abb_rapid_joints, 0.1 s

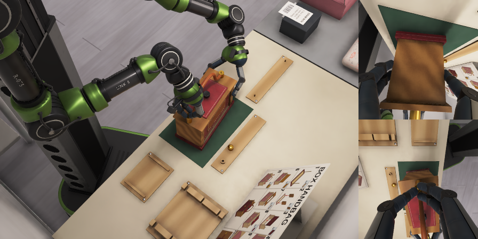R joints -43 -8 104 -35 -79 -114, 386 -18 979, -1 1 -100, -93 37 2, 0, tips 0 -9 145, 12 6 145, -12 4 145. L joints 23 14 42 69 -72 126, 453 179 872, -26 -77 -59, 95 -32 0, 94, tips 0 56 146, 12 -55 147, -12 -55 147. Torso joints 836. Base. Camera 551 -636 2039, -15 48 -86, 97 24 -4
T_ROB_R: MoveAbsJ [-42.9,-7.7,104.4,-35.3,-79.5,-114.3], vmax, fine, tool0;
T_ROB_R: g_MoveTo 0.0;
T_ROB_R: Set_thumb [0.0,-9.2,145.4];
T_ROB_R: Set_index [11.5,6.5,145.4];
T_ROB_R: Set_middle [-11.5,4.4,144.7];
T_ROB_L: MoveAbsJ [22.6,14.4,42.1,69.4,-72.1,125.6], vmax, fine, tool0;
T_ROB_L: g_MoveTo 94.3;
T_ROB_L: Set_thumb [0.0,56.2,145.8];
T_ROB_L: Set_index [11.5,-55.2,147.3];
T_ROB_L: Set_middle [-11.5,-55.2,146.9];
Set_torso [835.7];
Set_base [0.0,0.0,0.0];

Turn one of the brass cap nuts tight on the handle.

T_ROB_R: MoveAbsJ [-43.8,-0.9,96.9,-39.8,-103.1,-83.6], vmax, fine, tool0;
T_ROB_R: Set_thumb [0.0,-9.1,145.4];
T_ROB_R: Set_index [11.5,7.0,145.4];
T_ROB_R: Set_middle [-11.5,8.5,148.8];
T_ROB_L: MoveAbsJ [22.6,14.5,42.0,69.4,-72.1,125.6], vmax, fine, tool0;
T_ROB_L: g_MoveTo 79.4;
T_ROB_L: Set_thumb [0.0,46.2,146.6];
T_ROB_L: Set_index [11.5,-46.3,148.1];
T_ROB_L: Set_middle [-11.5,-46.3,147.7];
Set_base [0.0,-0.1,0.0];
